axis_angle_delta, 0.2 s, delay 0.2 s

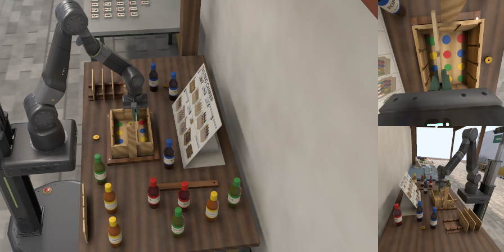R 454 53 127, 0 -5 -100, -100 -1 0, 5. Base. Camera 438 -1366 1500, 13 69 -71, 99 -14 4

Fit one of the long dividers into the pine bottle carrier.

position: 0.0 0.0 -1.5; rotation: 1.00 -0.04 0.00 1.9; gripper: 0.0
base: 0.0 0.0 0.0
